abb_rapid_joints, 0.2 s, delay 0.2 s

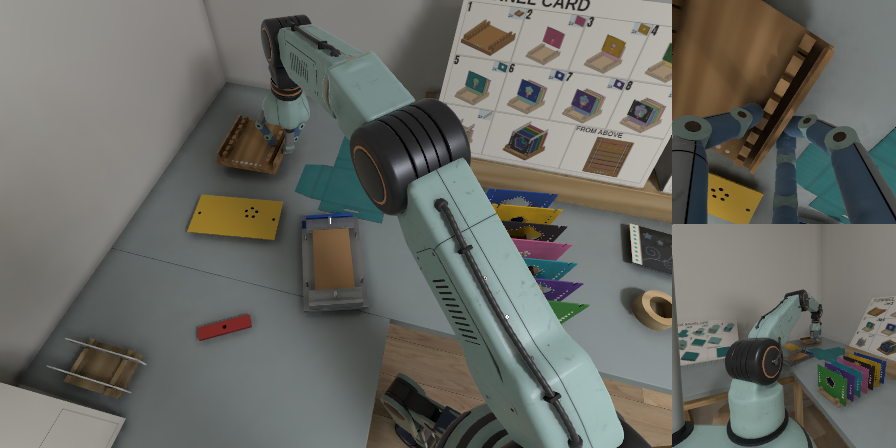R joints 27 48 45 11 69 129, 619 -284 50, 15 3 -99, -92 -37 -15, 13, tips 0 -29 147, 5 5 146, -5 5 147. Torso joints 155. Base. Camera 169 139 638, 33 -45 -83, -81 -59 0
MoveAbsJ [26.5,48.4,45.3,11.0,69.5,129.3], vmax, fine, tool0;
g_MoveTo 13.2;
Set_thumb [0.0,-29.1,146.8];
Set_index [5.2,5.2,146.3];
Set_middle [-5.0,5.4,147.2];
Set_torso [155.0];
Set_base [0.0,0.0,0.0];

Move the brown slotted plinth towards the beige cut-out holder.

MoveAbsJ [26.6,47.7,45.7,11.2,69.6,129.2], vmax, fine, tool0;
g_MoveTo 17.3;
Set_thumb [0.0,-4.1,135.9];
Set_index [-18.9,-11.1,126.0];
Set_middle [21.4,-11.9,124.6];
Set_base [-0.1,0.1,0.0];
